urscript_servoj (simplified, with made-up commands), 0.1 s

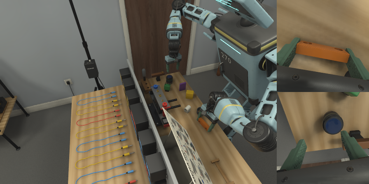R joints 140 64 -145 134 -101 61 -27, 334 -310 123, 0 0 -100, 100 7 0, 69. L joints 84 40 -108 132 36 -85 -69, 318 158 20, 25 5 -97, 19 -98 0, 87. Torso joints 452. Base. Camera 790 719 937, -12 -73 -68, -96 25 -9
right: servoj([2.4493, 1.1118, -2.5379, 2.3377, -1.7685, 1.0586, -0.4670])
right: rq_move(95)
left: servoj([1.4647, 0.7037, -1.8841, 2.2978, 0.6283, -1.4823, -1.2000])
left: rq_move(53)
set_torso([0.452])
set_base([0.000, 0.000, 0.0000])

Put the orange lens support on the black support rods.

left: servoj([1.4710, 0.7056, -1.8794, 2.3073, 0.6370, -1.4895, -1.1994])
left: rq_move(76)
